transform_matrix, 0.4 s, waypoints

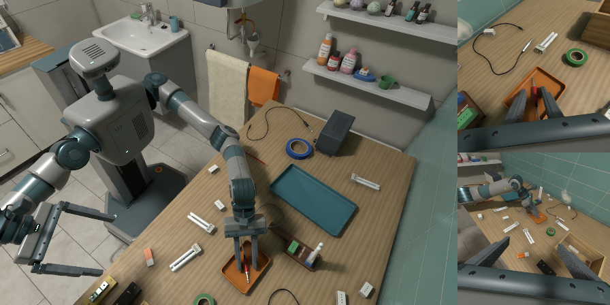R 466 -412 238, 62 43 -65, 57 -82 -1, 128. L 788 -210 22, 35 -48 -81, -80 -60 0, 40. Base. Camera 869 -460 884, -33 56 -76, 86 50 0
right matrix: 0.539 0.567 0.623 0.466 0.364 -0.824 0.434 -0.412 0.760 -0.007 -0.650 0.238; gripper: 0.128
left matrix: 0.484 -0.803 0.348 0.788 -0.648 -0.596 -0.475 -0.210 0.589 0.005 -0.808 0.022; gripper: 0.040
base: 0.000 0.000 0.000

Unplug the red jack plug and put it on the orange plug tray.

right matrix: 0.538 0.567 0.624 0.466 0.365 -0.824 0.434 -0.412 0.760 -0.006 -0.650 0.238
left matrix: 0.486 -0.802 0.349 0.788 -0.647 -0.598 -0.474 -0.209 0.588 0.005 -0.809 0.034; gripper: 0.039
